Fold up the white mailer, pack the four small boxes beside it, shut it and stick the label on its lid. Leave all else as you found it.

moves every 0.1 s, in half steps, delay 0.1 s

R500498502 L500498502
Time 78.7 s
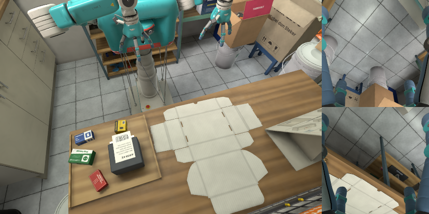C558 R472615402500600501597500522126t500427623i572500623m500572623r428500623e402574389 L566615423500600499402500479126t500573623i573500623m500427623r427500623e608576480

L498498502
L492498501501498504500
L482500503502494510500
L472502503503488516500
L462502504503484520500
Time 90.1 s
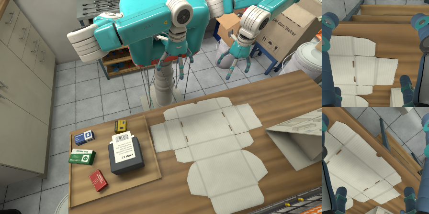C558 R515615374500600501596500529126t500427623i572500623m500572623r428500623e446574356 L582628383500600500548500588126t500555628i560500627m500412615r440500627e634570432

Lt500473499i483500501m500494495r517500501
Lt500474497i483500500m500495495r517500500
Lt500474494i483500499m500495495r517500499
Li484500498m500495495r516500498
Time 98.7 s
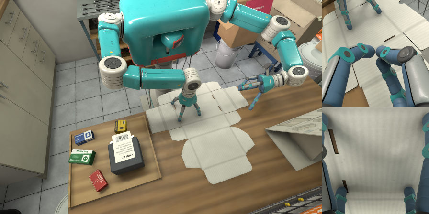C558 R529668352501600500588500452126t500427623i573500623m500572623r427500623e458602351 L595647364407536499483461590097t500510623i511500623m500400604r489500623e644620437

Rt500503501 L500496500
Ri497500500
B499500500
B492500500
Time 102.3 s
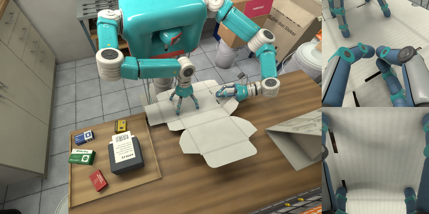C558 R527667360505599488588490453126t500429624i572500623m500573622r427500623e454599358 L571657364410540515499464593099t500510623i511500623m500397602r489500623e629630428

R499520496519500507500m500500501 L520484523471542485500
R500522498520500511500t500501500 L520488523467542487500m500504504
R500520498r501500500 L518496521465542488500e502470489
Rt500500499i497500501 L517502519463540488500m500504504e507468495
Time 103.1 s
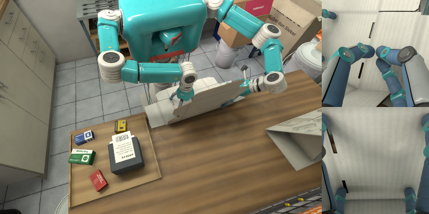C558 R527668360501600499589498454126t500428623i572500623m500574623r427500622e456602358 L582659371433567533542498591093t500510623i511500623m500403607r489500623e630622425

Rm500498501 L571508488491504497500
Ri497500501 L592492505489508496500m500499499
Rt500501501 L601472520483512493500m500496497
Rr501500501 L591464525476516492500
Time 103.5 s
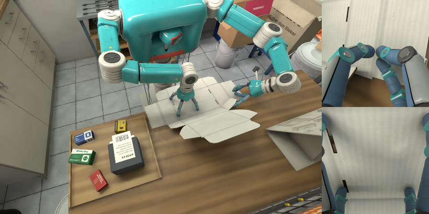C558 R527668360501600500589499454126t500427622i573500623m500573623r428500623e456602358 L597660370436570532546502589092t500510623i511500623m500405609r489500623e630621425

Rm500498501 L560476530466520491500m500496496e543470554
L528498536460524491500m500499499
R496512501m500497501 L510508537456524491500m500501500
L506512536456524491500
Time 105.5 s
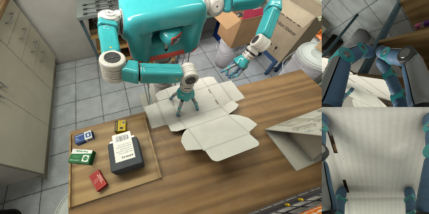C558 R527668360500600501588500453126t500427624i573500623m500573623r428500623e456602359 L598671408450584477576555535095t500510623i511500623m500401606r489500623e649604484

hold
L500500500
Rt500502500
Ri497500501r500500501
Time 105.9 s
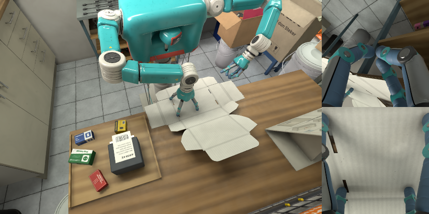C558 R527668360501600501588500453126t500427624i573500624m500573623r427500622e456602358 L598672408450584477576555535095t500510623i511500623m500401606r489500623e649604484

hold
L489504516498498500500
L471516545498492502500
L457534558497492507500
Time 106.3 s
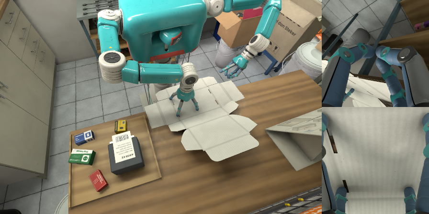C558 R527668360501600501588500453126t500427623i573500623m500573623r427500623e456602358 L597673410450583476575555536095t500510623i511500623m500401606r489500623e649603485

Ri496500501 L449552547496496511500
L446562529496498511500
L444562516495500509500
Ri496500501 L443556499495500507500
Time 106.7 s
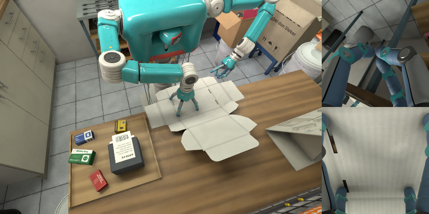C558 R527668360501600501588500453126t500427623i573500623m500573623r427500623e456602358 L586685419446579472570561536095t500510623i511500623m500401606r489500623e649607488

L445550485
Rr501500500 L454534469
L467512459
Ri496500502 L476498453
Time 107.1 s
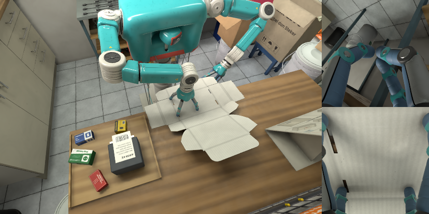C558 R527668360500600500588500453126t500427623i573500622m500573623r427500623e456602358 L575694414443577471569564535095t500510623i511500623m500401606r489500623e647626484

L478494453
L484482466502500498500
L494464487503500495500
Rt500503502 L504450499504500489500m500501500
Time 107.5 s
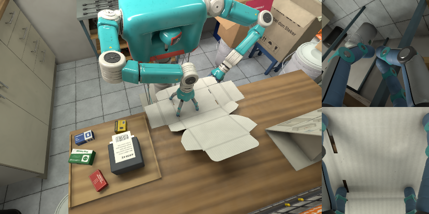C558 R527668360501600501588500453126t500427623i573500623m500573623r427500623e456602358 L571691406444578472569563536095t500510623i511500623m500402606r489500623e646633476

Ri496500502 L510444500507500483500
L513444496509500480500m500500499
L515444491510500478500m500497497
L514446486510500478500m500492494
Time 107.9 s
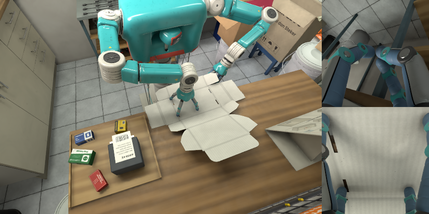C558 R527668359501600501588499453126t500428624i573500623m500573623r427500623e456602358 L574681406455586477577550540086t500510623i511500623m500410613r489500623e647627471

Rt500502500i495500502 L515446479509500480500
L515450471509500482500m500490492
L516458465509500482500m500489490
L517462459509500480500m500491492
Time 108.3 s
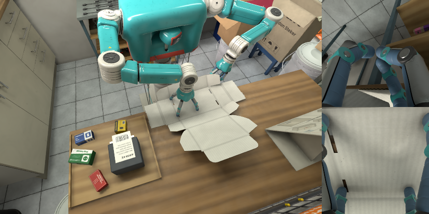C558 R527668359502600501588499452126t500428623i573500623m500573623r427500623e456602358 L578672402469594484584534543088t500510623i511500623m500409613r489500623e647621462

Rt500502501 L517466457509500480500m500495495
Rr501500501 L510474476508498487500m500495495
Rt500502501 L496484515505498493500m500497497
R497512505i498500501 L489482540503498495500m500498498
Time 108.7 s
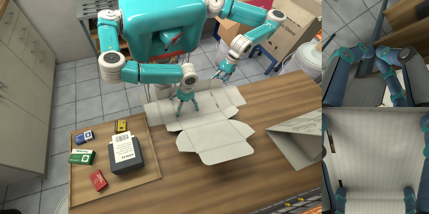C558 R527668359501600501587500452126t500427623i571500624m500572623r427500623e456602358 L580666398481598490587521544090t500510623i511500623m500407611r489500623e645618451

L491468544503500493500
Ri499500501m500499501 L499444533506502489500m500499499
L506422523510504484500m500498498
Ri499500500m500499500 L509430515510504484500m500497497
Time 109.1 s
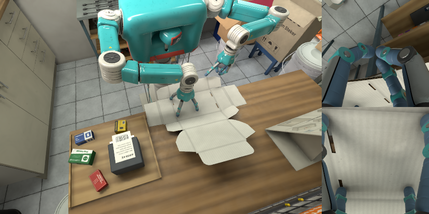C558 R527668359501600501588499452126t500427623i571500624m500572624r427500623e456602358 L580655406490599495589512544091t500510623i511500623m500405609r489500623e645611449

Rr502500501 L505464507m500497497
Ri500500499 L500492502502502498500
Rr502500500 Lm500498498
Rm500499500 L500498500
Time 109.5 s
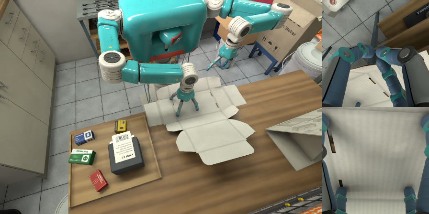C558 R527668359501600501588500452126t500427623i572500623m500572623r427500623e456602358 L580651407493600497590507542093t500510623i511500623m500404608r489500623e644609447

Rm500500501 Lt500515500i515500499m500553518r485500499
Ri500500501 Lt500526501i526500500m500558515r475500500
Ri501500501r502500501 Lt500529500i530500500m500538510r470500500
Rm500499500 Lt500528500i532500500m500506499r468500500
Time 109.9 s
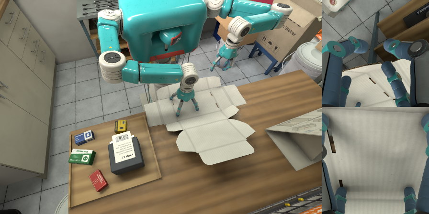C558 R527668359501600501588500452126t500428623i572500624m500573624r427500623e456602358 L581651407493600497590507542067t500533624i531500623m500452624r470500623e644609447

Lt500527500i532500500m500485499r468500500
Lt500530499i532500499m500478499r468500499
Ri501500499 Lt500523499i519500500m500485500r480500500
Lt500513499i510500500m500491500r490500500
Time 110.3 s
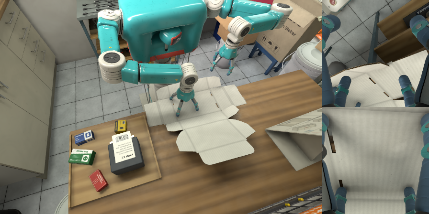C558 R527668359501600501588500452126t500427623i572500624m500573623r427500623e456602358 L581651407493600497590507542116t500564624i564500624m500435624r436500624e644609447

Ri502500499 Li506500500m500495500r494500500
Rt500502501 Lt500501500
Lt500501500
Ri502500499 L480494487500488500500
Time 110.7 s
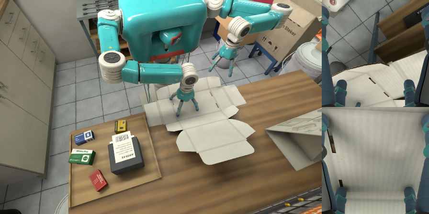C558 R527668359501600501588500452126t500427623i572500624m500573623r427500623e456602358 L581651407493600497590507542126t500573623i573500624m500427623r427500624e644609447

L447488460504466497500
L423484442505450493500
Ri503500499 L416482437505446493500
L419484439503446493500e423486403
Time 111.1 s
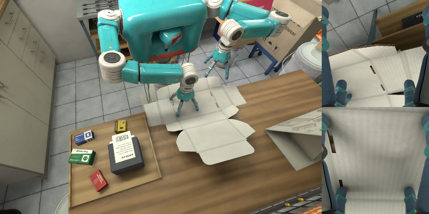C558 R527668359501600501588500452126t500427623i572500623m500573623r427500623e456602358 L567648396497600499573503569126t500573623i573500624m500427623r427500624e633610426

L424490444503450493500e426466421
L442512459501462496500e442478447
L473544482e479512481
L495568497
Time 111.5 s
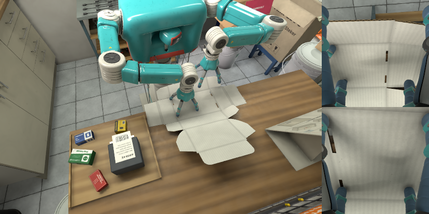C558 R527668359501600501588500452126t500427623i572500623m500573623r427500623e456602358 L555652387501600500552499585126t500573623i573500624m500427623r427500624e621607414

L500574502
Rr502500502 L501552492
L504514475500500500500
L506486463
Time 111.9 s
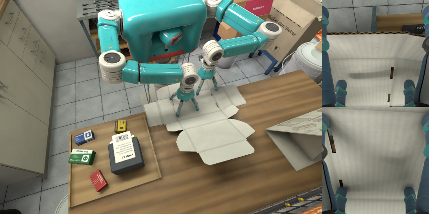C558 R527668359501600501588500452126t500427623i572500623m500573623r427500624e456602358 L556663385500600500552500585126t500573623i573500624m500427623r427500624e621613415

Rr503500501 L506472463i499500500
Rt500501500i503500498 L507472458
Rr502500500 L505482455t500499500i495500502
Ri504500498m500501500r502500500 L503496459i494500502
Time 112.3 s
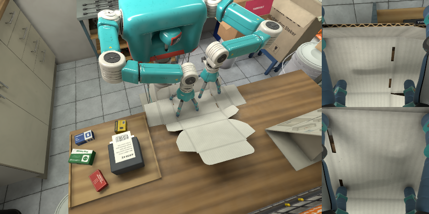C558 R527668359501600500588500452126t500427623i572500623m500573623r427500624e456602358 L557658376500600501553499585126t500575623i577500621m500427623r427500624e619611413

Rm500501500r502500500 L499512472t500497501i493500503
Rt500502501m500499500 L498526488i491500503
Rm500499500 L499532504i491500503
Rt500503501 L498532514t500497501
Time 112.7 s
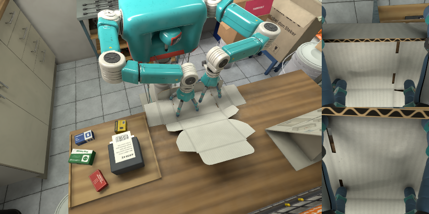C558 R527668359501600501588500452126t500427623i572500623m500573623r428500623e456602358 L557661373500600501553500585126t500574623i574500622m500427623r427500624e618612412

L497528519i495500502
Ri505500499 L496526515
Rt500503502 L497522507t500498501
Rt500504502 L500518502i499500501
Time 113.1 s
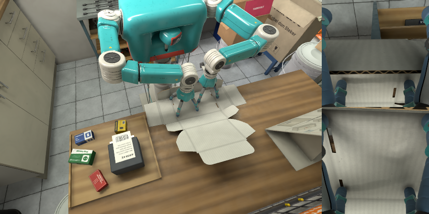C558 R527668359501600501588500452126t500427623i572500623m500573623r428500623e456602358 L556666376500600500552500585126t500572623i569500624m500427623r427500624e619615413

L502516500i500500501
L502516500i501500500r500500499
L502520502i501500500
Ri506500497 L502522502i501500500r501500500
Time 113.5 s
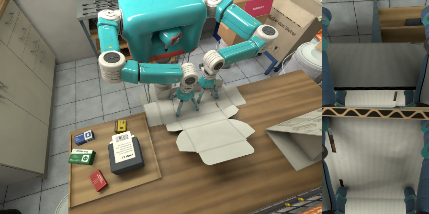C558 R527668359501600501587500451126t500428623i572500624m500573623r428500623e456602358 L556668377500600498552501585126t500571624i570500624m500426623r426500623e619617413

Rm500499501r501500501 Lt500501500
Rt500503501 Li501500500r502500501
Ri506500497 Lm500502501r503500501
Rr501500500 Li501500499
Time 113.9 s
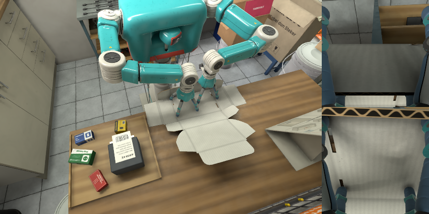C558 R527668359501600501587500451126t500428623i572500624m500573623r428500623e456602358 L556668377500600497552503585126t500573623i572500624m500426623r426500622e619617413

R499506504
R499494504i507500497 Lr504500502
R499484504 Lm500503501
R499474504r499500500
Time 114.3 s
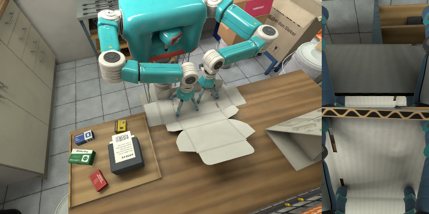C558 R527667359500600500587500452126t500430624i571500624m500572624r429500623e456602358 L556668377500600496552503585126t500573623i573500623m500426623r426500622e619617413

R494454499500500500500t500498499i508500496
R485428492500504500500t500497499m500500499e484452501 Lr505500502
R475418486503510495500e465452498 Lm500504501
R467430483509520490500i498500501 Li499500500
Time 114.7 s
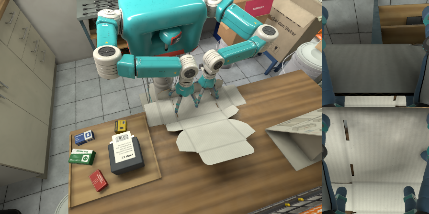C558 R524653358502600500586499448126t500428623i578500620m500572623r427500623e452593358 L556668376500600496552503585126t500573623i573500623m500426622r426500622e619617413

R459456485515530483500i495500503m500501500 Lt500499500m500504502r506500503
R455470483520538474500
R451484486523542468500 Lm500505503
R449490484525542467500 Lt500500499
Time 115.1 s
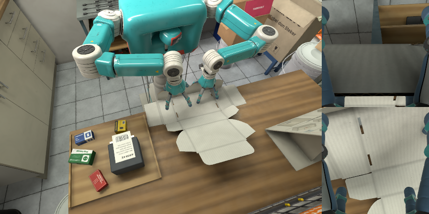C558 R515646355520597511569494427126t500427623i574500623m500573623r427500623e433595357 L556668376500600496552503585126t500572623i572500623m500426623r426500623e619617413

R449490484525542467500i499500500 Lr507500502
R449488484523544468500 Lm500505502
R449488486523544468500
R451488486523542468500e407516538 Li501500501m500506502r507500503
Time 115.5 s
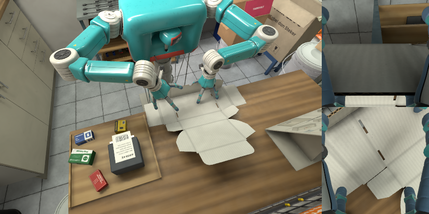C558 R505644353544588516544495410126t500427623i573500623m500573623r427500623e415599360 L556668376500600496552503585126t500572622i572500623m500426623r426500622e619617413

R449488486525542467500e408512546 Lt500500501
R449488486525542467500
R462492488518534475500 Lt500500501
R483496495508516488500 Li498500500r508500503
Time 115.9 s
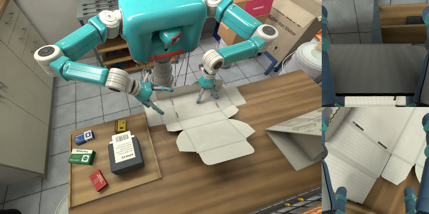C558 R494641349569571512512506401126t500427623i573500623m500573623r427500623e392602371 L556668376500600496552503585126t500573623i574500623m500426623r426500623e619617413

R498498498 Lm500506503
hold
Lm500507503r509500503
hold
R502500498
R503502495
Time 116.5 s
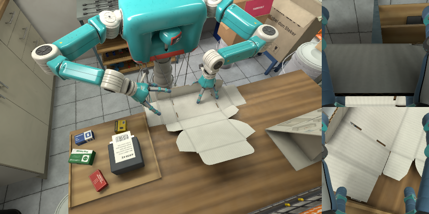C558 R494641349570571512510507401126t500427623i573500623m500573623r427500623e391603372 L556668376500600496552503585126t500573623i572500623m500427623r426500623e619617413

R503504495 Lr509500504
hold
Lm500507503r510500504
Lm500508503
hold
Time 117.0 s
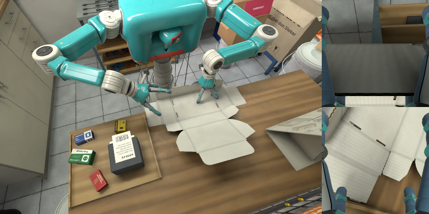C558 R495642349570571512511507401126t500427623i573500623m500573623r427500623e392603371 L556668376500600496552503585126t500573623i572500623m500427623r427500623e619617413

Rt500489494i511500494m500508496r501500499
Rt500479486i515500492r515500504 Lr510500503
Ri515500491r517500504
Ri512500492r517500504
Rr517500502 Li501500500
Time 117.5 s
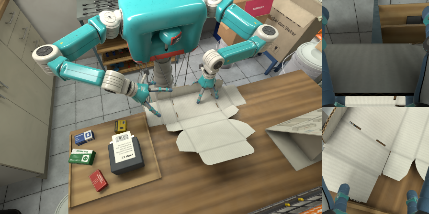C558 R494642349570571512510507401126t500410612i585500617m500579620r438500626e392603371 L556668376500600496552503585126t500573623i572500623m500427623r427500623e619617413

Rr517500501 Lr511500504
Rr517500500
Rr517500499 Lm500509502
Rr517500498 Li499500500
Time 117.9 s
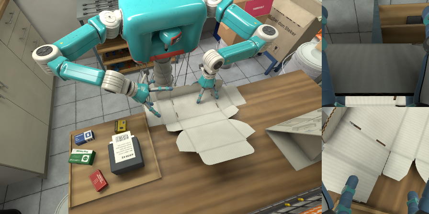C558 R494642349570571512510507401126t500406609i592500612m500580619r457500628e392603371 L556668376500600496552503585126t500573623i574500623m500427623r427500623e619617413

Rr515500498 Lt500499500
Rr514500497 L502518502m500509503
Rr513500497
Rr512500497 Lm500509504r512500504
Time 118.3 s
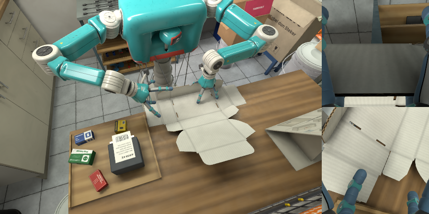C558 R494642349570571512510507401126t500406609i592500611m500580619r478500625e392603371 L556668376501600496552503585126t500572623i573500623m500427622r427500623e619616413

R504514499501504494500r511500497
R509546503501512480500r511500497 Lm500510504
R513572504501518469500r511500497
R515580506500520465500r510500496 Lt500501500
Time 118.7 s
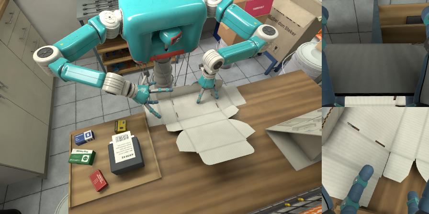C558 R496646349575566510507507400126t500406609i592500611m500580619r489500622e390606372 L556668376501600496552503585126t500572623i573500623m500427623r427500623e619616413

R516568497501516469500 Lm500510504
R514546473505508481500 Li499500501
R515532455507502493500 Lr512500504
R515526447508500497500
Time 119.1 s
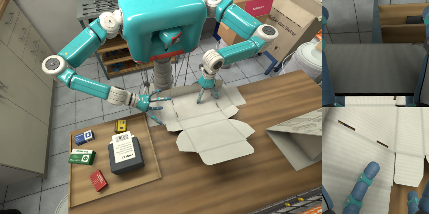C558 R499660348587549502497508400126t500406609i592500611m500580619r498500619e388621376 L556668376500600496552503585126t500573623i573500623m500427623r427500623e619617413

R521522458506490499500t500505504
R536510484504474501500t500510507 Lt500499500r513500504
R549498504503464506500t500513509e567512462
R552496509501460508500t500511508e574500459
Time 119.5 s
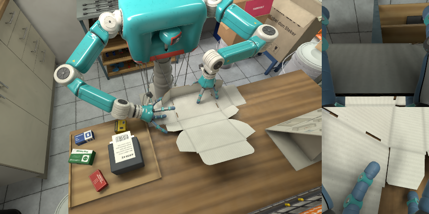C558 R505664341587548515510513401126t500411613i592500611m500581619r499500619e401630370 L556668376500600496552503585126t500573623i572500624m500427623r427500623e619616413

R554498509499460506500t500510507e580500460 Li500500499
R556498509499462506500t500505504
R544494511497468505500t500497498 Lm500510504
R519482515493480497500t500486490
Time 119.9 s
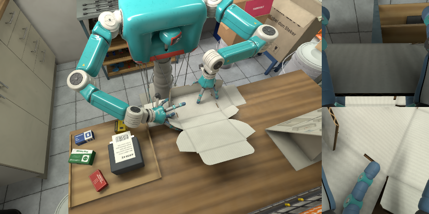C558 R515664343578551536534514407126t500420620i592500611m500581619r499500619e414630364 L556668376500600496552503585126t500572623i572500623m500427623r427500623e619617413

R500472522492490489500t500482485m500498501 Li501500500
R492472528491492483500
R495478531491496481500t500498498m500496502r501500500 Lm500511503
R498484537491504485500m500494503
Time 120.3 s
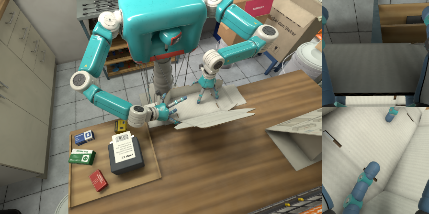C558 R515659347578547542545506411126t500403607i592500611m500583618r499500619e413632365 L556668376500600496552503586126t500572623i573500623m500427623r427500623e619617413

R506488536492518491500m500492504
R517492528493532497500m500491505
R520494521498534498500t500501501m500491506
R512494512500518498500m500492505
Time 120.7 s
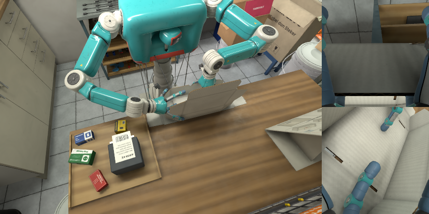C558 R516658352585544529532501405126t500405609i592500611m500582618r499500619e407632367 L556668376500600496552503585126t500572623i573500623m500427623r427500623e619617413

Rt500504503m500491505 Lm500511504
R503496506t500507505m500491504 Lt500501500
Rt500509507m500495502
Rt500510507m500498500 Li499500501
